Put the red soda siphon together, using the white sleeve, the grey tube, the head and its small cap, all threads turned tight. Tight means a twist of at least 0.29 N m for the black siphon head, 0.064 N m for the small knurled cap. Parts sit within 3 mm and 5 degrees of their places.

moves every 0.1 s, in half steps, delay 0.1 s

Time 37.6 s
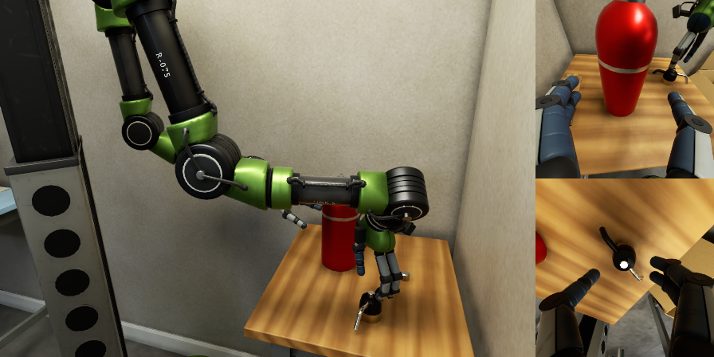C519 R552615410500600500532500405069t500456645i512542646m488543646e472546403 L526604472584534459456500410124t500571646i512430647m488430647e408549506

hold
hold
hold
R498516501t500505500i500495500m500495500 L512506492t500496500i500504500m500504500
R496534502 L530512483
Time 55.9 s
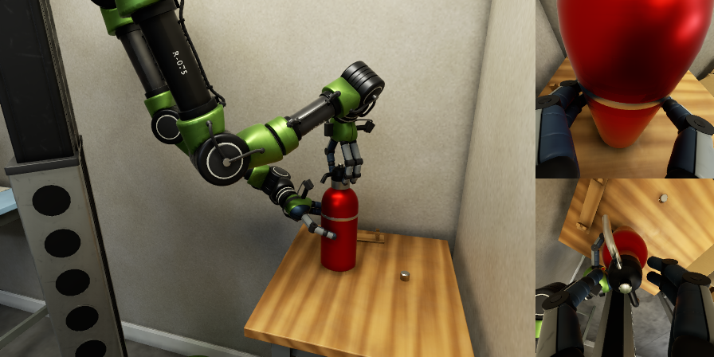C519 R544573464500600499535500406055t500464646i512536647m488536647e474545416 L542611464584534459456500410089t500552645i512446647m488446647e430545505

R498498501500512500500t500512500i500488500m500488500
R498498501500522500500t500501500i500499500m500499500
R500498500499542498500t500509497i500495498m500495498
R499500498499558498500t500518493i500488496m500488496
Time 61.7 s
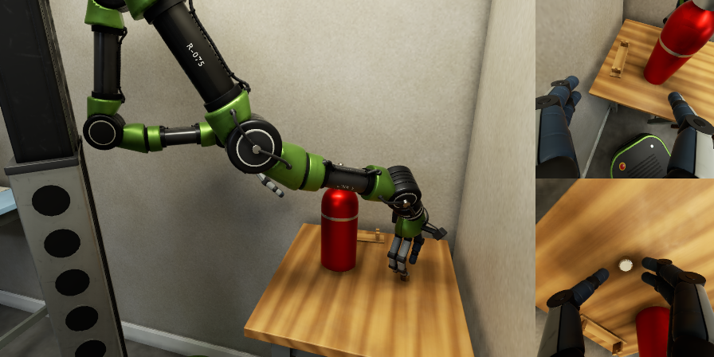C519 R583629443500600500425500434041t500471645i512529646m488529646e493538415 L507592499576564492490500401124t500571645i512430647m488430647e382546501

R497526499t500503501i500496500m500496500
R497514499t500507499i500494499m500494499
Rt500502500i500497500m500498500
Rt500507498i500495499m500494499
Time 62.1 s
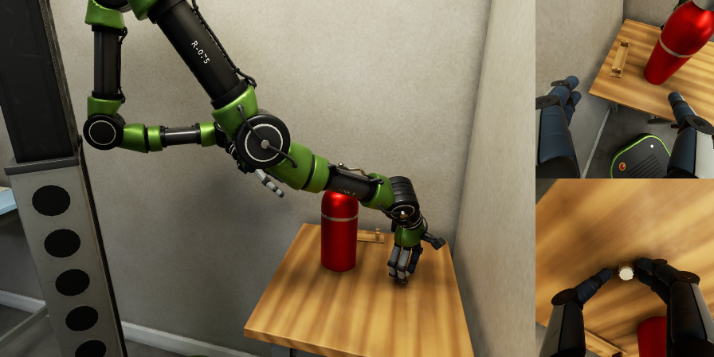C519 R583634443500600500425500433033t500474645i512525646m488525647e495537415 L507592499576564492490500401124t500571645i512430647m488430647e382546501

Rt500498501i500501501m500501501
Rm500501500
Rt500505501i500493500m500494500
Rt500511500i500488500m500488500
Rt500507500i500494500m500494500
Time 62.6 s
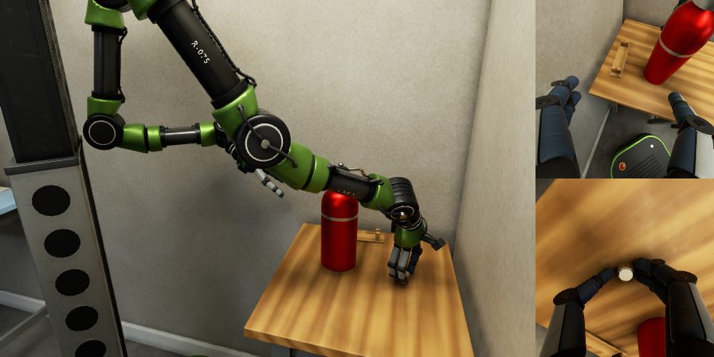C519 R582634443500600500425500434025t500478646i512521647m488521646e495537415 L507592499576564492490500401124t500571645i512430647m488430647e382546501

Rt500504499i500497499m500497499
Rt500506497i500495498m500495498
Rt500509496i500493497m500493497
hold
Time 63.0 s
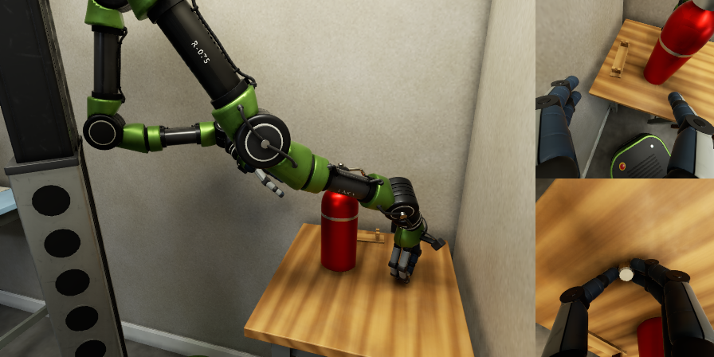C519 R582634443500600500425500434015t500484645i512516646m488516646e495537415 L507592499576564492490500401124t500571645i512430647m488430647e382546501

Ri500493498m500493498
hold
hold
R498476501
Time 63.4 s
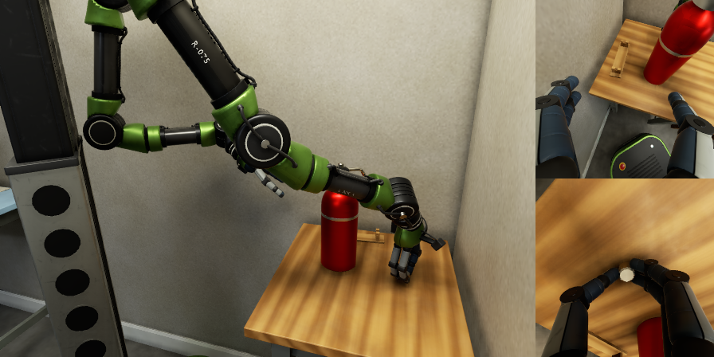C519 R582634443500600500425500434013t500485644i512515646m488515646e495537415 L507592499576564492490500401124t500571645i512430647m488430647e382546501

R498450501
R498412501
R498382501
R497360499
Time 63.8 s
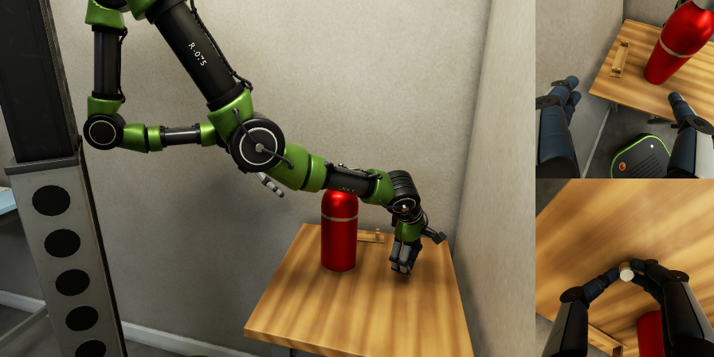C519 R583626443500600500425500433013t500485644i512515646m488515646e489540414 L507592499576564492490500401124t500571645i512430647m488430647e382546501

R497356499
R497374499
R497402499
R497440499
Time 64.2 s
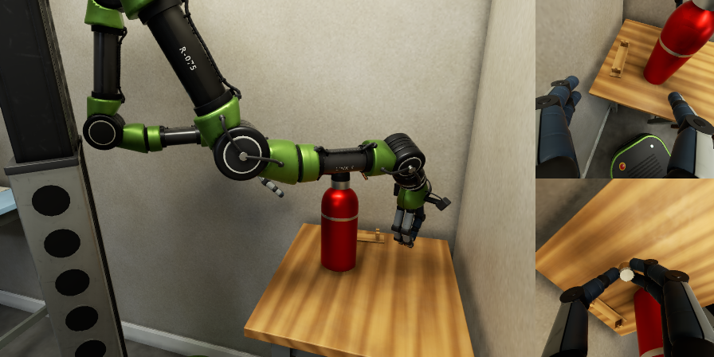C519 R583607443501600500425501434013t500485644i512515646m488515646e485542413 L507592499576564492490500401124t500571645i512430647m488430647e382546501

hold
hold
hold
hold
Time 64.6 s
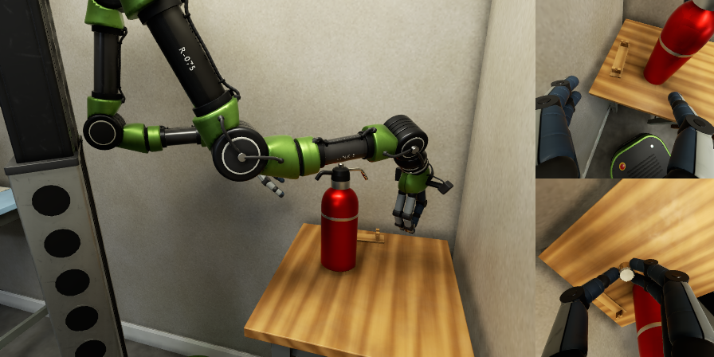C519 R582599443500600500425500434013t500485644i512515646m488515646e484542413 L507592499576564492490500401124t500571645i512430647m488430647e382546501

B499500499
B491499490
B477496473
B461494454
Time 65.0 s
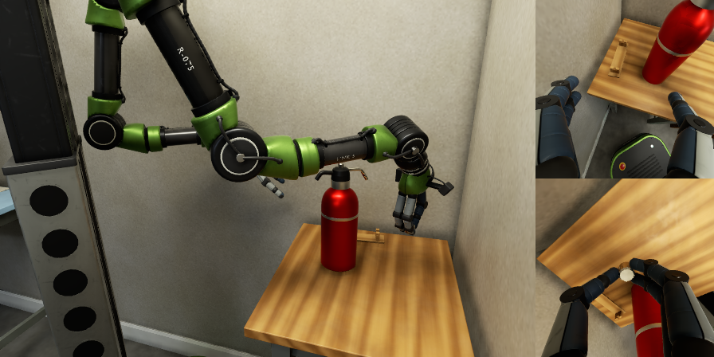C519 R580600436500600499423499436013t500485644i512515646m488515646e480542409 L506592495576565490487499401124t500571645i512430647m488430647e381546500

B451494442
B446494438
B450494441
B459494452
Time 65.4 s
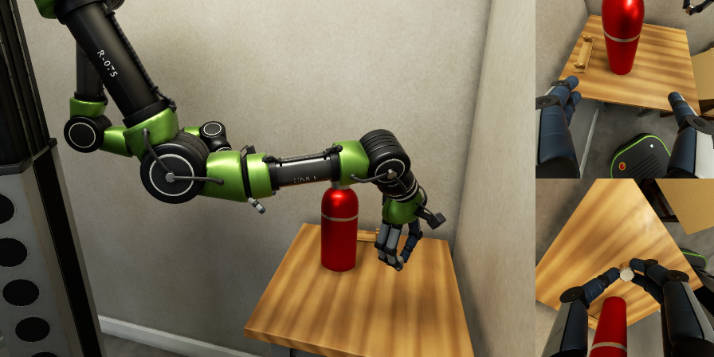C519 R555599395501600500414501450013t500485644i512515646m488515646e454542387 L492591465573564478470501404124t500571645i512430647m488430647e371546493

B475497469
hold
hold
hold
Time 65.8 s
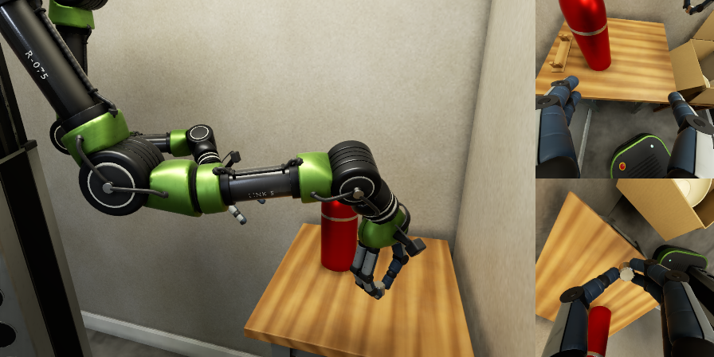C519 R547599384501600500411501454013t500485644i512515646m488515646e446542381 L488591458572564474465500406124t500571645i512430647m488430647e369546492

hold
hold
hold
hold
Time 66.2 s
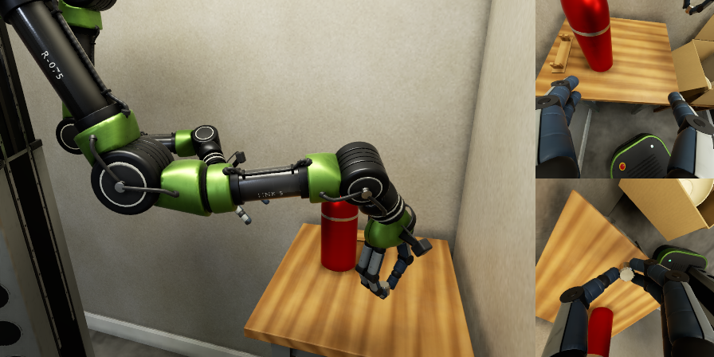C519 R549600385500600500411500454013t500485644i512515646m488515646e446542381 L490592458572564473465500406124t500571645i512430647m488430647e369546492

hold
hold
hold
hold
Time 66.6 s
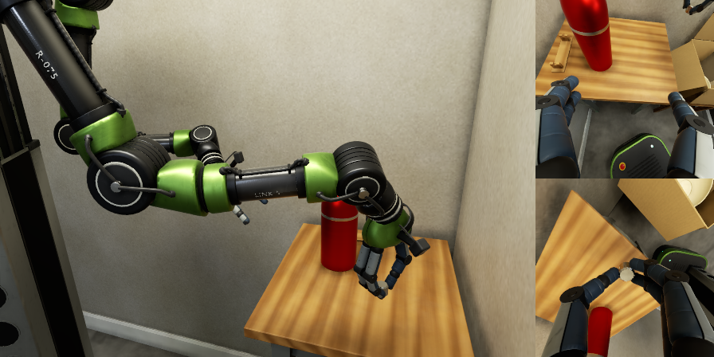C519 R549599385500600500411500454013t500485644i512515646m488515646e446542381 L489592458572564473465500406124t500571645i512430647m488430647e369546492

hold
R493484519500488500500t500506498i500493497 L515506504498496492500
R493468541499472503500 L542516509495490485500
R494444576497450504500 L583532515491480473500
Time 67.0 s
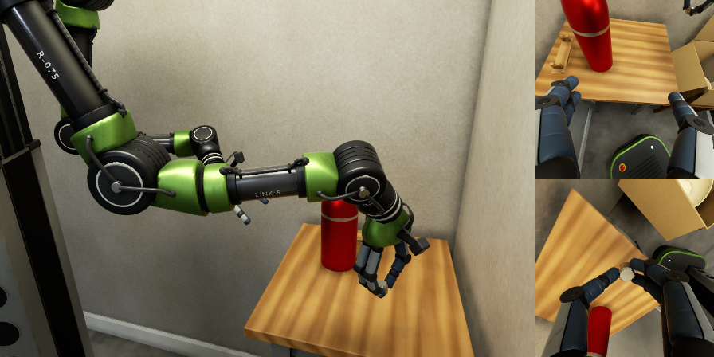C519 R548598387500600500413500450013t500485644i512515646m488515646e447542381 L492592458574562474467500406124t500571645i512430647m488430647e371546492

R491426602497430504500 L614544520490472465500
R490412622497416504500 L634550524492466460500
R487404633497408504500 L637550525493464459500
R482402638497406504500 L615542522495468467500
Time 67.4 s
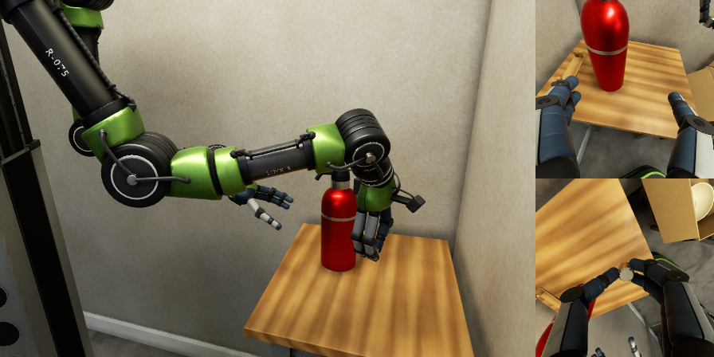C519 R547588402499600498435497424013t500485645i512514646m488514646e450540384 L509598461586547482480500402124t500571645i512430647m488430647e379548492

R480400638499404503500 L587532520497474475500
R478400639500404504500 L551520513
R479402641500402504500 L523510507500490491500
R479406646500402504500 L506502504501496497500
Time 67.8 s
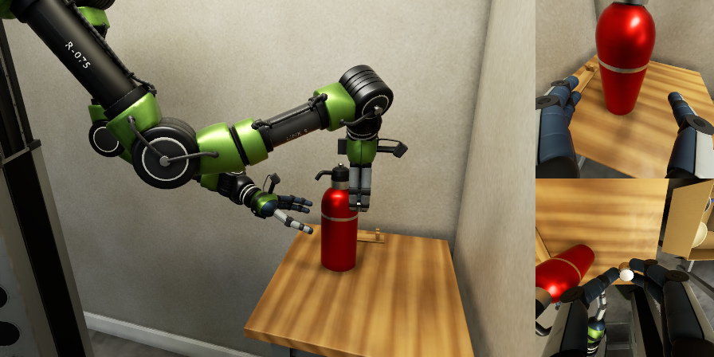C519 R545572423499600495482495402013t500485645i512514646m488514646e458536391 L523603464593535493493500400124t500571645i512430647m488430647e392549491

R480414647499402503500 L500500500
R482430651500406500500 L500498500
R485448647502412499500
R490466627502428499500
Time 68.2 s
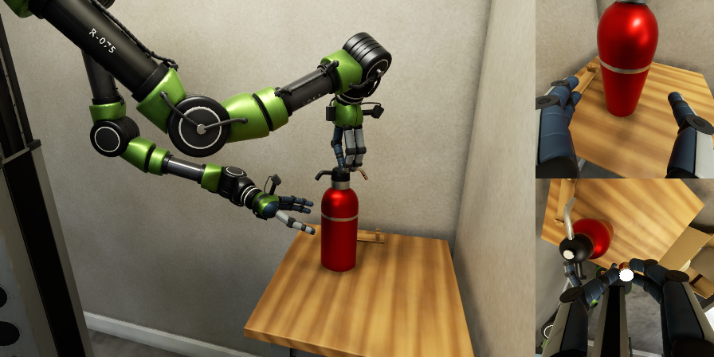C519 R542560446501600494534494406013t500485645i512514646m488514646e468527402 L523603464594534495494500400124t500571645i512430647m488430647e393549491

R492478597502446499500
R493488559502466499500
hold
R497498508502494499500
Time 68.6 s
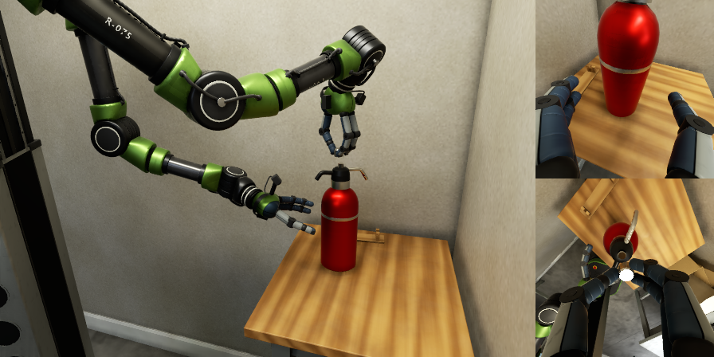C519 R541557462503600495560495420013t500484645i512514646m488514646e474518413 L524604465594534494494500400124t500571645i512430647m488430647e393549491

hold
hold
R497498499
R501502502 L508502498t500494500i500505500m500505500
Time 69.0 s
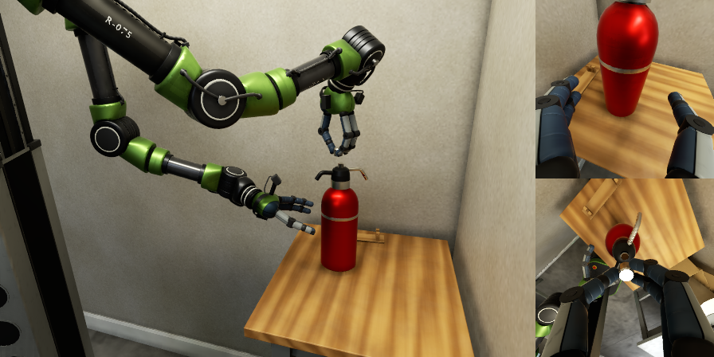C519 R541557462503600496561495421013t500484645i512514646m488514646e474517414 L523604464594534494494500400124t500571645i512430647m488430647e393549491

R506512504 L524508499
R512518507498500501500 L543514497i500505500
R512522507 L558522496t500497501
R510520506 L566522495t500492502i500506501m500506501
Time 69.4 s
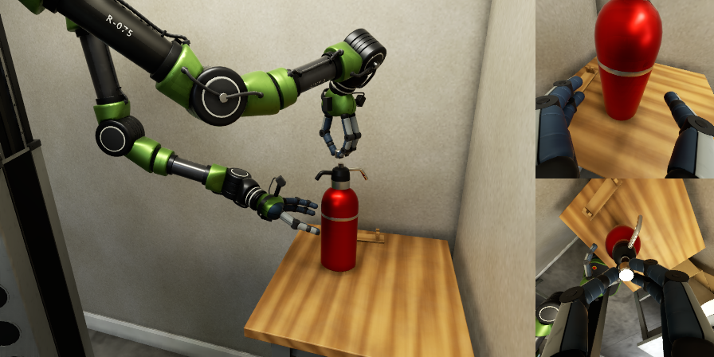C519 R543559464503600496561495421013t500484645i512514646m488514646e475515414 L529606464594534494494500400113t500565645i512436647m488435647e400548491

R504516503 L564522496t500500501i500501500m500501500
R500512500 L560520495t500501500i500499500
R497512499 L552518497
L540514496t500502499
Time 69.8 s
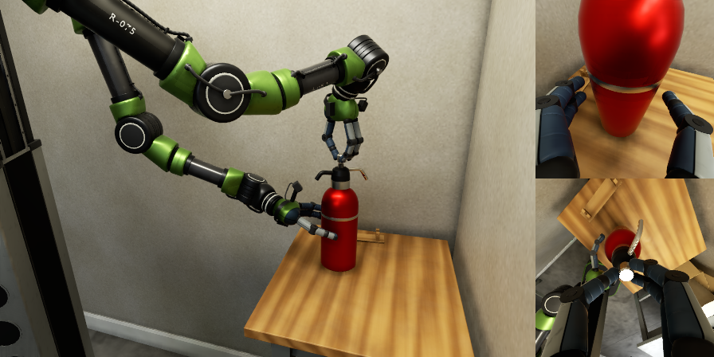C519 R544561464503600495561495421013t500484645i512514646m488514646e476515415 L538609464594534494494500400110t500564646i512437647m488437647e410547490

L523508498498500501500
R497502499
hold
hold
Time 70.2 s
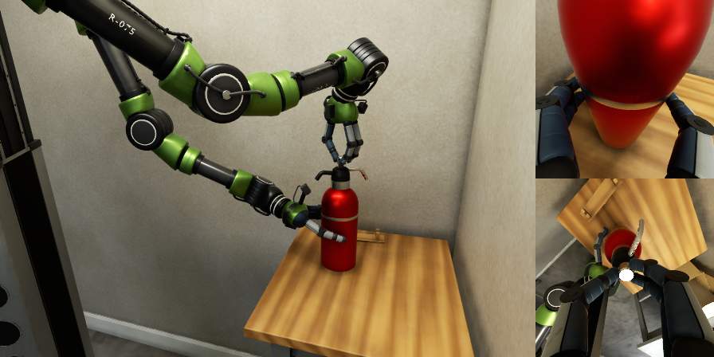C519 R544563464503600495561495421013t500484645i512514646m488514646e476515415 L542611463594534494494499400112t500565646i512436647m488437647e418545489

hold
hold
hold
R496498497
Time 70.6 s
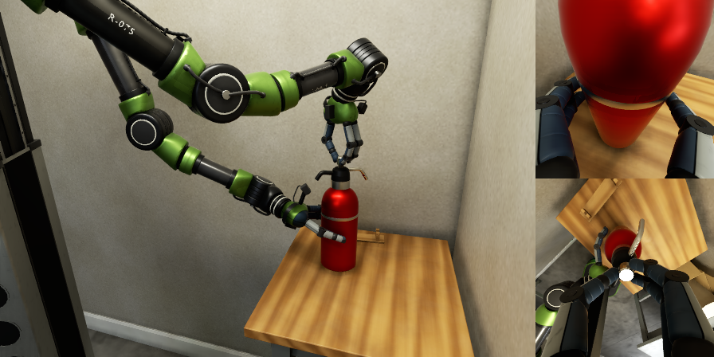C519 R544563464503600495561495421013t500484645i512514646m488514646e476515415 L542611463594534494494499400112t500565646i512436647m488437647e418545489

hold
hold
hold
Ri500494498m500493497
R496500497
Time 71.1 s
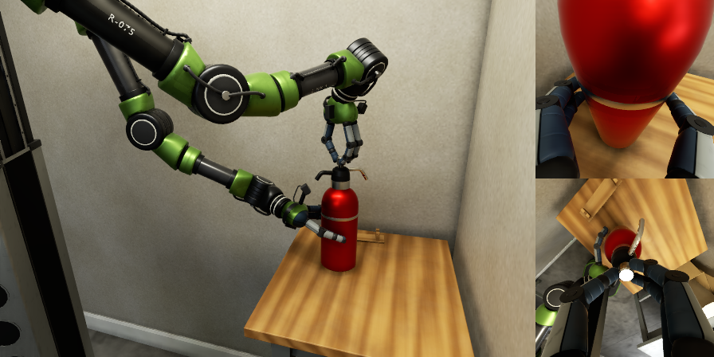C519 R544563464503600495561495421013t500484645i512514646m488514646e475515415 L542611463594534494494499400112t500565646i512436647m488437647e418545489

R497502499
R497504499
R499504498500506500500
R499504498501540497500
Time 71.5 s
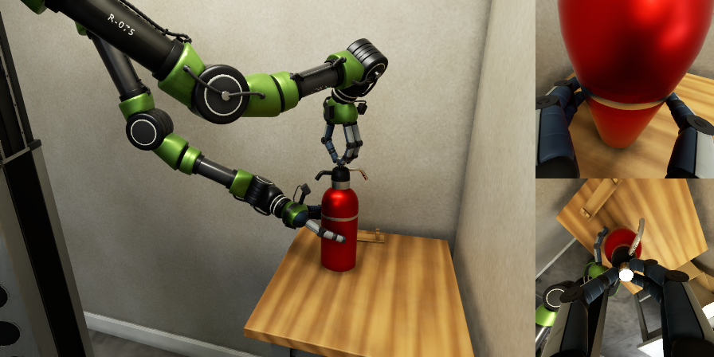C519 R544563464503600495561495421013t500484645i512514646m488514646e475515414 L542611463594534494494499400112t500565646i512436647m488437647e418545489

R499506498503578496500
R499506498504610494500
R498506496504624494500
R498506496504630494500
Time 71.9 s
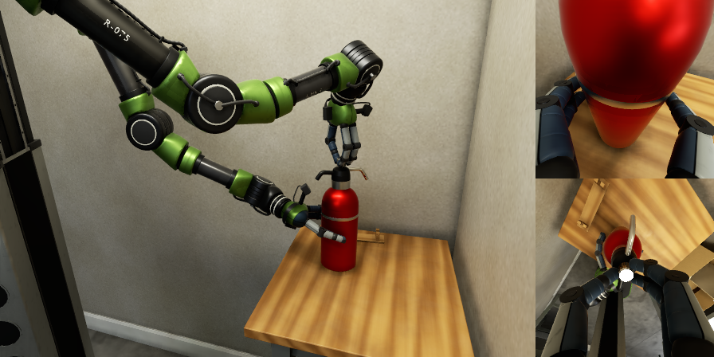C519 R544564464503600495525494403013t500484645i512514646m488514646e469523412 L542610463594534494494499400112t500565646i512436647m488437647e418544489

R499504498504630494500
R499504498504630494500
R499504498505630491500
R499504498503606492500
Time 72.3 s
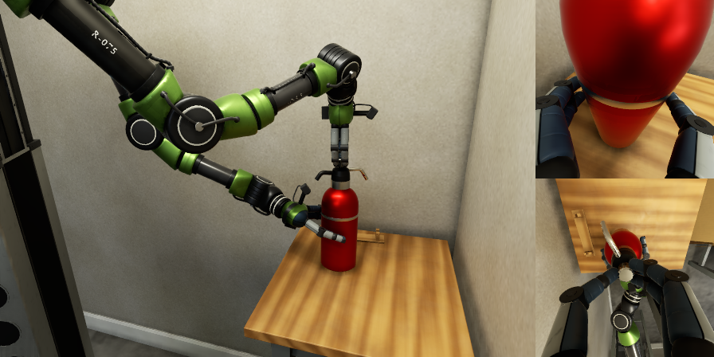C519 R544564464502600495464496407013t500484645i512514646m488513645e463528411 L542610463594534494494499400112t500565646i512436647m488437647e418544489

R499504498504568494500
hold
hold
hold
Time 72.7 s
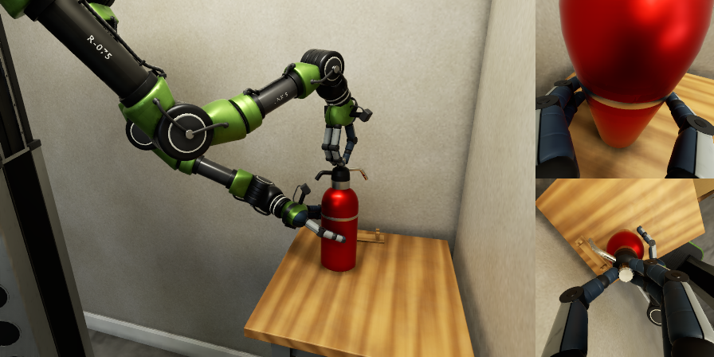C519 R544564464503600496426499432013t500484645i512514646m488513645e458531411 L542610463594534494494499400112t500565646i512436647m488437647e418544489

hold
R498502496t500505499i500496499m500496499 Lt500495500i500504500m500504500
R498500496t500501500i500499500m500499500 Lt500488500i500511500m500511500
Rt500499500i500501500m500501500 Lm500511500
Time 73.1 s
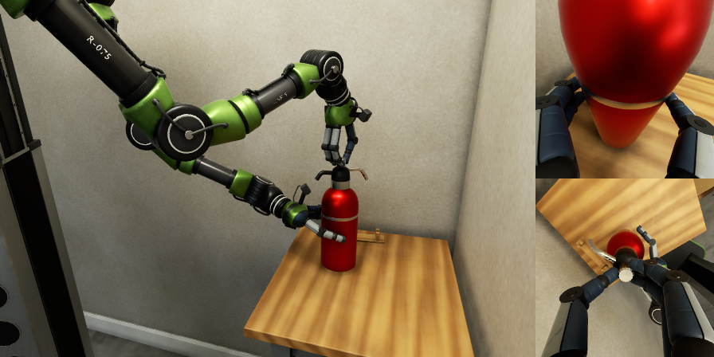C519 R544564464503600496426499433013t500484645i512514646m488514645e458531411 L542610463594534494494499400108t500563646i512438647m488438647e418544489

Rt500498500i500502500m500502500 Lt500489500i500511500m500511500
Rt500497500i500504500m500503500 Lt500499500i500500499m500501500
R497498499i500503500m500503500 Lt500493501i500505501m500506501
R499486498504500503500 Lt500483500i500511501m500512501
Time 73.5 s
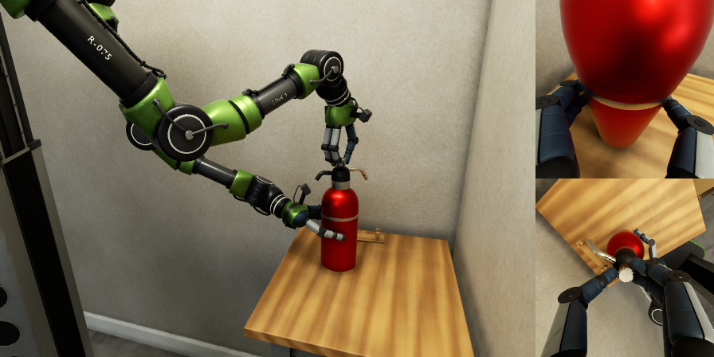C519 R544564464503600496426499433018t500481645i512517646m488516646e458531411 L542611463594534494494499400092t500554646i512445647m488445647e418544489

R499476498507500505500 Lt500478499i500517501m500517500
R499470498t500499500i500502500m500502500 Lt500479499m500517500
R497470499 Lt500477498i500520499m500521499
Rt500498501m500503501
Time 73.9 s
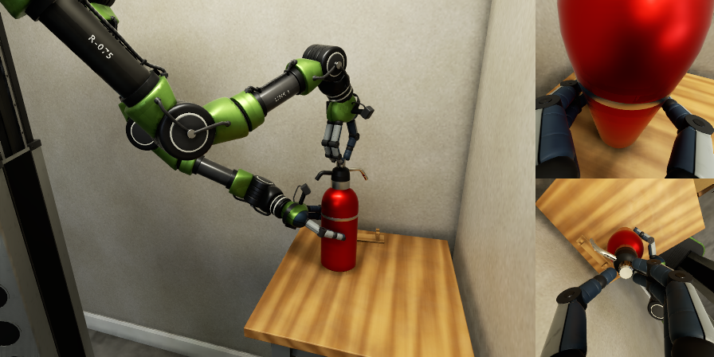C519 R544561463500600499425499433022t500480645i512519646m488518646e459530411 L542611463594534494494499400089t500552646i512446647m488446647e418545489

Ri500502501
R497494499t500499500 Li500519500
hold
hold
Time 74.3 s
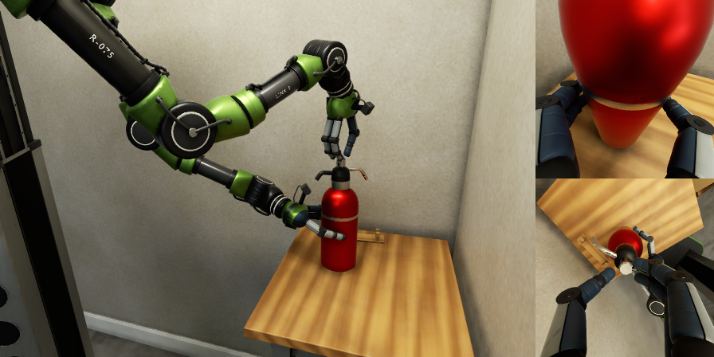C519 R544559464500600499426499433025t500478645i512521647m488521646e460530411 L542611463594534494494499400088t500552645i512447647m488447647e418544489

hold
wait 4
R496498500501456502500t500504500i500494500m500495500
R496500500501410502500
R496498500501372502500t500504500
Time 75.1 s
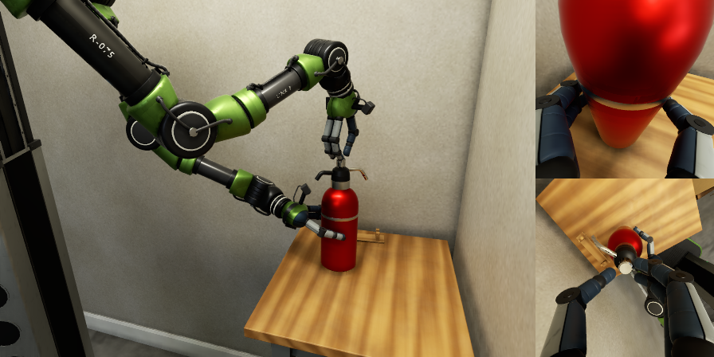C519 R544559464500600499432499426022t500480645i512519647m488519647e460530411 L542611463594534494494499400088t500552645i512447647m488447647e418544489

R497498499503356501500t500504500i500494500m500495500
R497496499503352501500t500504500i500496500m500496500
R497496499503350501500t500502499i500497499m500498499
R496496500503350501500t500509497i500492497m500493498
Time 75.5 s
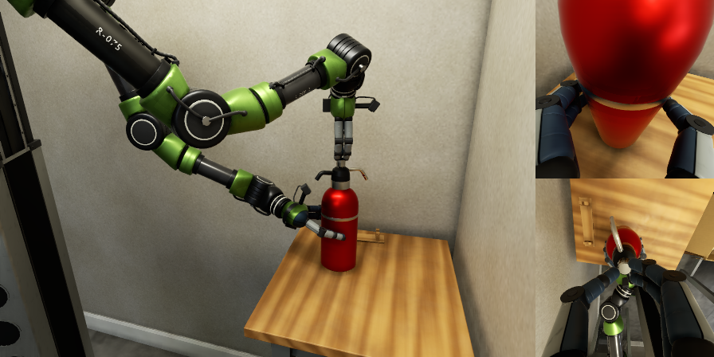C519 R544559464500600498502498400011t500485645i512513647m488514647e467525410 L542611463594534494494499400088t500552645i512447647m488447647e418544489

R496496500502356504500t500502499i500498499m500498499
R496496500502396504500t500506498i500495498m500495499
R496496500502440504500t500497502i500503501m500502501
Rt500501500i500499500m500499500
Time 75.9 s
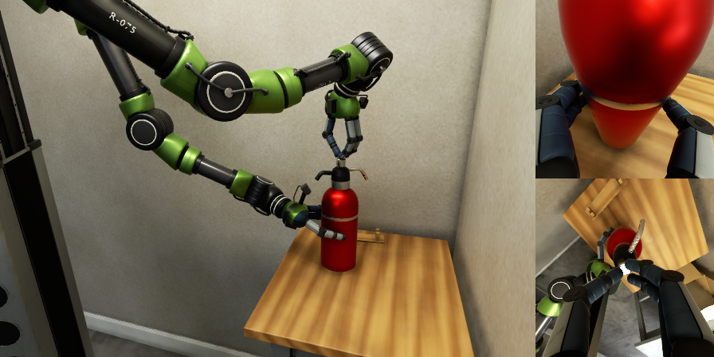C519 R544559464500600499567499426002t500490643i512508645m488510645e477514414 L542611463594534494494499400088t500552645i512447647m488447647e418545489

Rt500497502i500504501m500503501
Ri500503501m500502501
hold
R497504499
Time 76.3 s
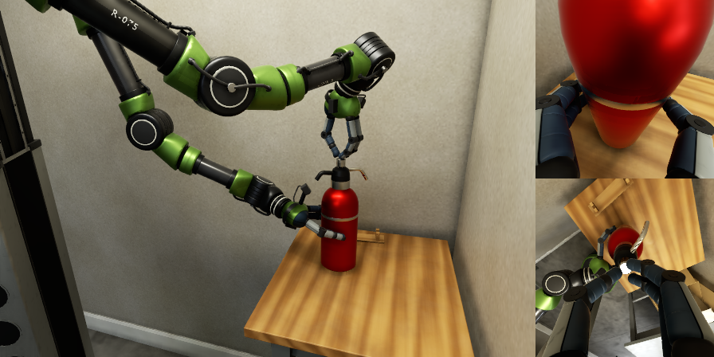C519 R543559464500600499571500430007t500487645i512511646m488512646e478512415 L542611463594534494494499400088t500552645i512447647m488447647e418545489

R497514499
R497518499499524498500
R497514499499568498500
R497508499499610498500
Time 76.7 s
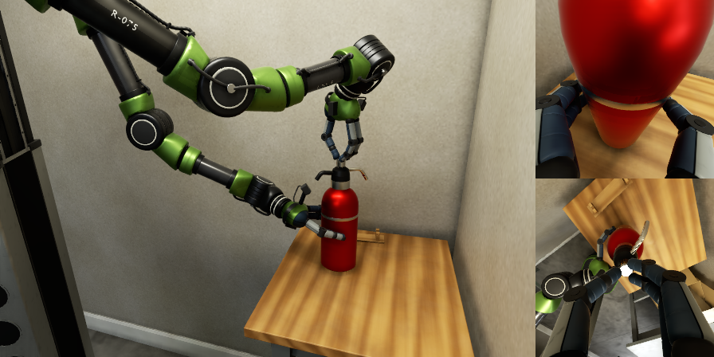C519 R544561464500600499568499426008t500487645i512512646m488512646e478513415 L542611463594534494494499400088t500552645i512447647m488447647e418545489

R499508498502636499500
R499508498502646499500
R499508498502650499500
R499508498501652497500i500500501
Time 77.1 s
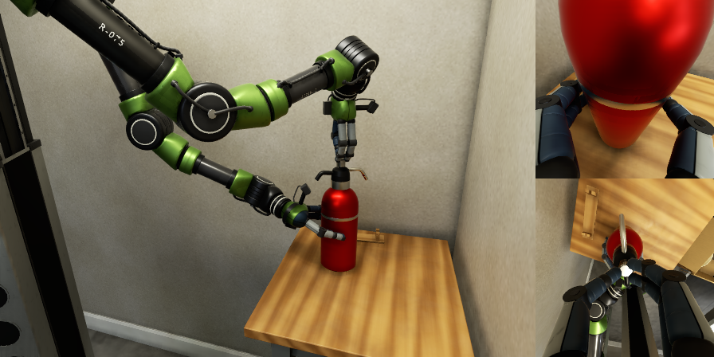C519 R544561464500600498504498400008t500487645i512512646m488512646e470522411 L542611463594534494494500400088t500552645i512447647m488447647e419544489

R499506498501652497500 L497496499
R499500498503626496500
R497490499503582496500t500500501
R497486499501516497500
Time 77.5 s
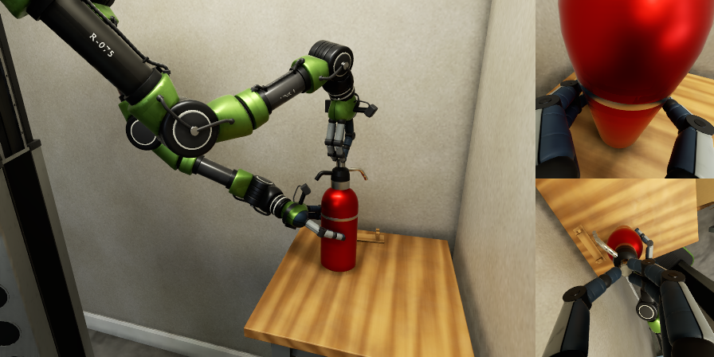C519 R544561464499600499433499425008t500487645i512512647m488512646e461529410 L542611463594534494494499400088t500552645i512447647m488447647e418544489

R496488500499448498500
R496490500500396500500
R496494500500366500500
R498494501503354501500
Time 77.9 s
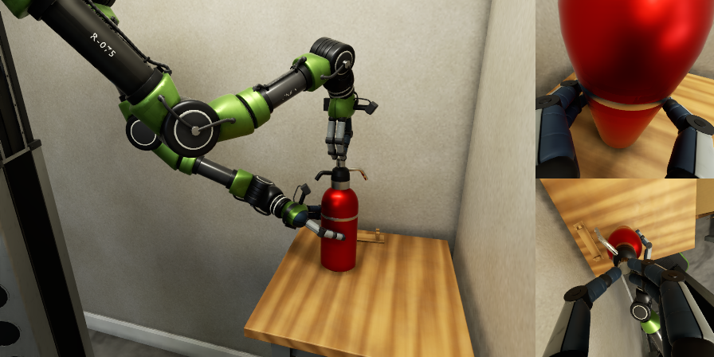C519 R544559464500600498463498407008t500487646i512512647m488512647e463528410 L542611463594534494494499400088t500552645i512447647m488447647e418545489

R498496501503350501500t500500499
R496496500504350503500
R496496500502350504500
R496502500502374504500
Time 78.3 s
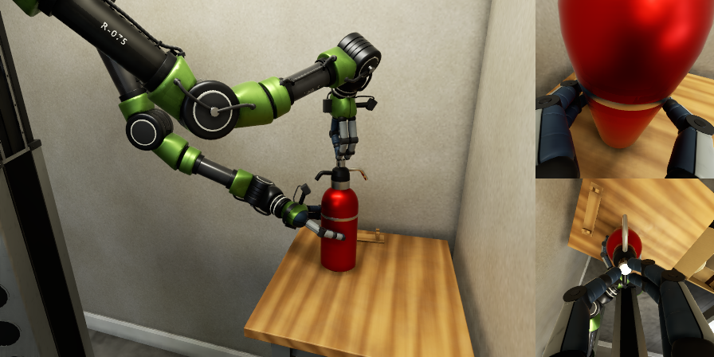C519 R544560464501600498542498409008t500487645i512512647m488512647e473519412 L542611463594534494494499400088t500552645i512447647m488447647e418545489

R496512500501418502500
R496518500503484501500
R497514499500554500500
R497508499500608500500i500500499
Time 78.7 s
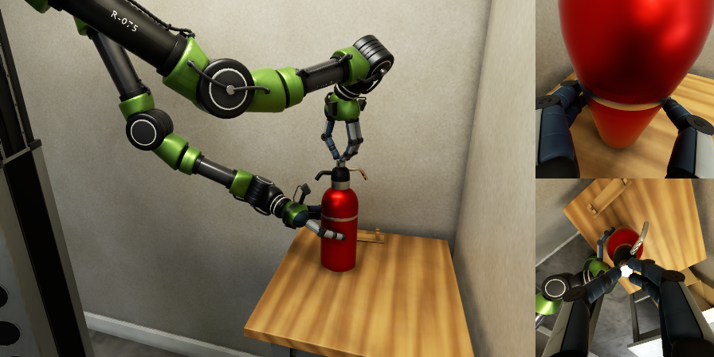C519 R544561464500600499564499423008t500487645i512512647m488513646e477514414 L542611463594534494494499400088t500552645i512447647m488447647e418545489

R499508498500638500500t500500501
R499508498502648499500
R497506499501652497500
R497506499501652497500
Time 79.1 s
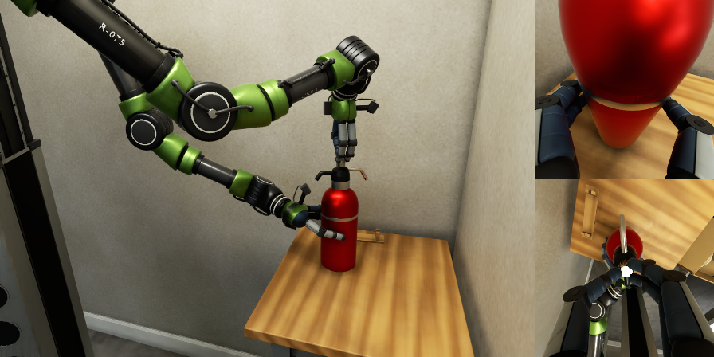C519 R544561464499600498494498400008t500487645i512512646m488513646e467525410 L542611463594534494494499400088t500552645i512447647m488447647e418544489

R497508499501652497500
R497502499503628496500
R497490499503584496500
R498486501503518496500
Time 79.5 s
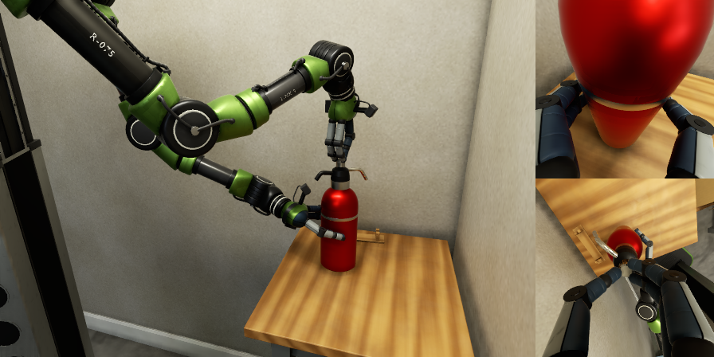C519 R544561464499600499434498425008t500487645i512512646m488513647e461529411 L542611463594534494494499400088t500552645i512447647m488447647e418544489

R498486501501448497500m500499500
R496490500500396500500
R496494500500366500500
R496496500501354502500
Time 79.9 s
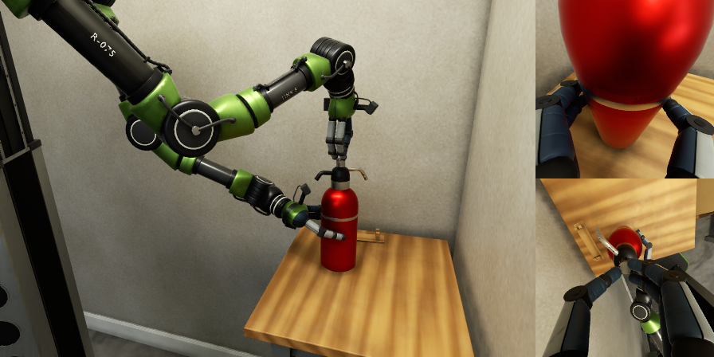C519 R544559464499600498454498411008t500487646i512512646m488512647e462529410 L542611463594534494494499400088t500552645i512447647m488447647e418545489

R498496501503352501500
R497496499504350503500
R497496499504350503500
R496502500504374503500
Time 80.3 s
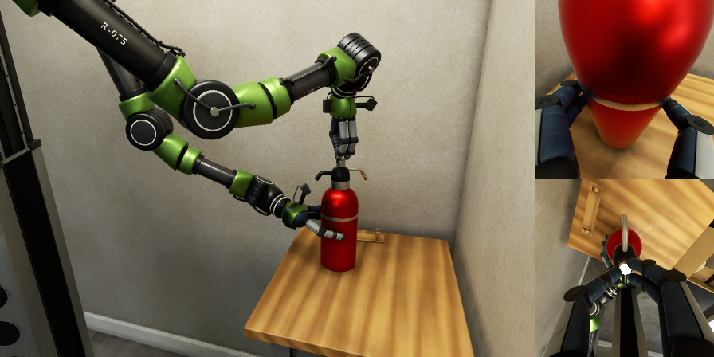C519 R544560464500600498533498406008t500487646i512512646m488512647e471521411 L542611463594534494494499400088t500552645i512447647m488447647e418545489

R496512500504418503500
R496516500501486502500
R497514499500554500500
R497510499499608498500
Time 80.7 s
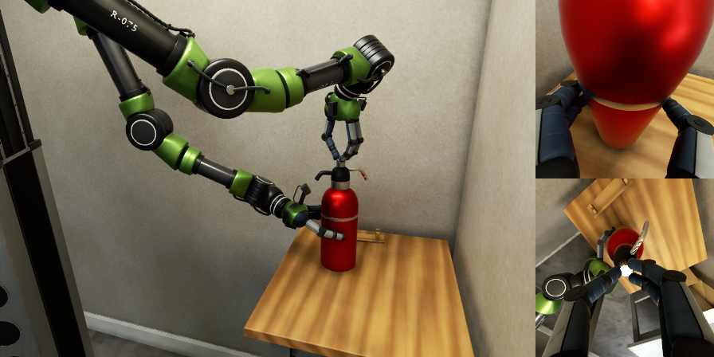C519 R544561464500600499567499426008t500487646i512512646m488512647e478513414 L542610463594534494494499400088t500552645i512447647m488447647e418545489

R499508498499636498500 L497498499
R499508498502648499500i500500501
R499508498502652499500
R499508498501652497500
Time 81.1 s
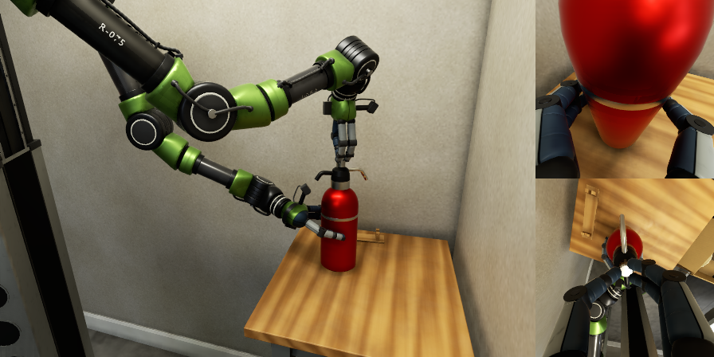C519 R544561464500600498504498400008t500487646i512512646m488512647e470522411 L542611463594534494494499400088t500552645i512447647m488447647e418544489

R497508499501652497500
R498502501503628496500
R498490501503584496500
R498486501501518497500
